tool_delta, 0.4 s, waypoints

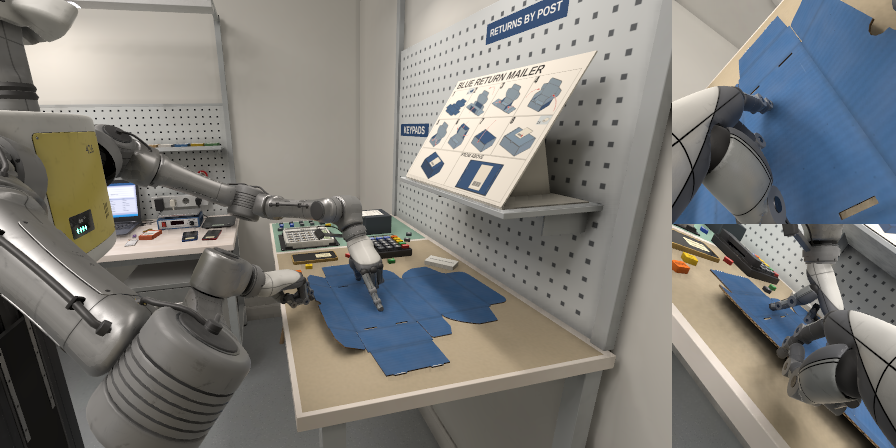R -100 409 703, 26 94 21, 74 -33 59, 0, tips 27 85 102, 30 104 135, 5 44 70, -11 40 64. L 75 424 810, 17 98 7, -35 -1 94, 104, tips 6 31 123, 25 -141 119, 6 -44 69, -11 -41 63. Base. Camera 425, -1 28 96, 100 2 0

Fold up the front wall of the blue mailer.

R436537492522500501500t500500500i496534485m500500500r500499500 L507501515498501501489t501496502i510507505m500500500r500500500 B500500500
